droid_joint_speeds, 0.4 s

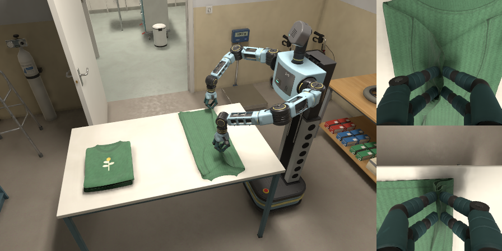R joints 83 57 -108 92 85 -67 -143, 483 -311 50, 0 0 -100, -100 1 0, 0, tips 18 -10 129, 19 7 128, -19 8 128, -19 -8 128. L joints 87 27 -107 64 -84 73 36, 577 184 89, -1 0 -100, 100 -1 -1, 0, tips 18 10 129, 19 -7 127, -19 -8 128, -19 8 128. Torso joints 737. Base. Camera 1026 1277 1215, -17 -76 -63, -97 24 -2

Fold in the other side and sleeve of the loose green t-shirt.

[-0.04, -0.03, 0.00, -0.06, 0.00, 0.03, -0.02, 1.00, 0.000, 0.000, 0.000, 0.000, 0.000, 0.000, 0.000, 0.000, 0.000, 0.000, 0.000, 0.000, -0.19, -0.19, 0.01, -0.39, 0.00, -0.10, -0.17, 1.00, 0.000, 0.000, 0.000, 0.000, 0.000, 0.000, 0.000, 0.000, 0.000, 0.000, 0.000, 0.000, 0.000, 0.000, 0.000, 0.000]
